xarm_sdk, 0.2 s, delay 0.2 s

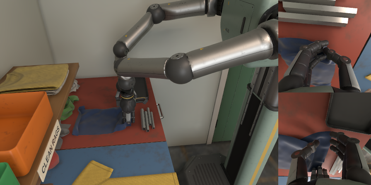R 592 -156 840, -6 -1 -100, -96 -27 6, 28, tips 0 -24 145, 23 22 146, 0 22 147, -23 22 147. L 586 3 830, 1 -2 -100, 3 100 -2, 0, tips 0 4 143, 23 1 143, 0 -12 147, -23 0 143. Base. Camera 577 799 1511, -5 -84 -54, -100 8 -3
right.set_servo_cartesian([591.7, -156.4, 840.2, 176.7, 0.1, -74.3])
right.set_gripper_position(190)
right.move_thumb(0.0, -23.9, 144.8)
right.move_index(23.0, 22.3, 146.4)
right.move_middle(0.0, 22.0, 146.8)
right.move_ring(-23.0, 22.0, 146.7)
left.set_servo_cartesian([586.0, 3.3, 830.0, -178.7, 0.6, 178.3])
left.set_gripper_position(0)
left.move_thumb(0.0, 4.4, 142.6)
left.move_index(23.0, 1.4, 143.0)
left.move_middle(0.0, -11.7, 147.1)
left.move_ring(-23.0, -0.2, 143.2)
base.move(0.0, 0.0, 0.0)

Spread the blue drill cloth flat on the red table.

right.set_servo_cartesian([600.7, -158.8, 829.7, 176.3, -0.1, -79.8])
right.set_gripper_position(215)
right.move_thumb(0.0, -25.3, 144.8)
right.move_index(23.0, 23.6, 146.4)
right.move_middle(0.0, 24.0, 146.8)
right.move_ring(-23.0, 23.7, 146.7)
left.set_servo_cartesian([586.1, 3.3, 829.9, -178.7, 0.6, 178.3])
left.move_thumb(0.0, -6.1, 136.8)
left.move_index(23.0, 1.5, 143.0)
left.move_middle(0.0, 0.7, 142.7)
left.move_ring(-23.0, -0.1, 142.7)
